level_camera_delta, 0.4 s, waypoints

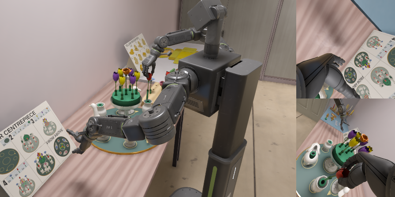R 24 605 1405, 0 100 0, -75 0 -66, 21, tips 12 21 105, 20 55 106, 5 55 106, -8 35 49, -18 34 45. L -304 699 891, -84 22 50, -18 -98 12, 81, tips 13 12 103, 17 -91 104, 4 -92 105, -11 -92 102, -23 -90 84. Base. Camera 864, 1 48 88, 100 -3 0

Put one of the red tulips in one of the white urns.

R501504499503500498485t500505499i500498499m500497499r500500500l501499501 L500500501t500500500i500500500m500501500r500500500l500500500 B500500499
